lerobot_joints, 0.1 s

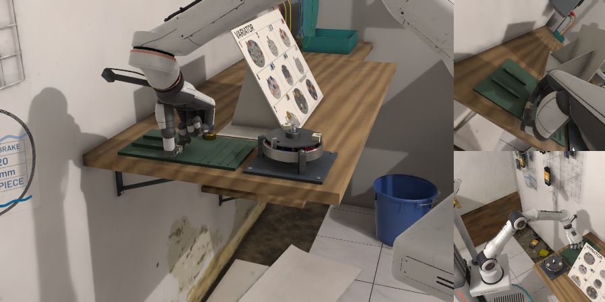R joints -22 45 75 -63 77 85, 739 127 11, -1 0 -100, 41 -91 0, 4, tips 24 47 154, 25 84 156, 9 61 101, -14 57 91, -30 56 81. Torso joints 491. Base. Camera -137 880 473, 65 -67 -37, -72 -69 -1
{"j1.pos": -21.6, "j2.pos": 44.8, "j3.pos": 75.3, "j4.pos": -63.2, "j5.pos": 77.1, "j6.pos": 85.5, "grip.pos": 3, "thumb_x.pos": 24.4, "thumb_y.pos": 47.0, "thumb_z.pos": 153.8, "index_x.pos": 25.5, "index_y.pos": 83.7, "index_z.pos": 155.9, "middle_x.pos": 8.8, "middle_y.pos": 61.2, "middle_z.pos": 101.4, "ring_x.pos": -13.6, "ring_y.pos": 56.9, "ring_z.pos": 90.6, "little_x.pos": -29.9, "little_y.pos": 55.9, "little_z.pos": 81.4, "t1.pos": 491.2, "forward.pos": 0.0, "left.pos": 0.0, "turn_left.pos": 0.0}

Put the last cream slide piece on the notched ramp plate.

{"j1.pos": -21.6, "j2.pos": 43.4, "j3.pos": 74.4, "j4.pos": -63.4, "j5.pos": 80.6, "j6.pos": 83.8, "grip.pos": 0, "thumb_x.pos": 25.4, "thumb_y.pos": 53.9, "thumb_z.pos": 151.8, "index_x.pos": 26.4, "index_y.pos": 76.8, "index_z.pos": 154.0, "middle_x.pos": 8.8, "middle_y.pos": 61.5, "middle_z.pos": 96.9, "ring_x.pos": -13.6, "ring_y.pos": 56.9, "ring_z.pos": 86.6, "little_x.pos": -28.9, "little_y.pos": 56.9, "little_z.pos": 77.6, "t1.pos": 491.3, "forward.pos": 0.0, "left.pos": 0.0, "turn_left.pos": 0.0}
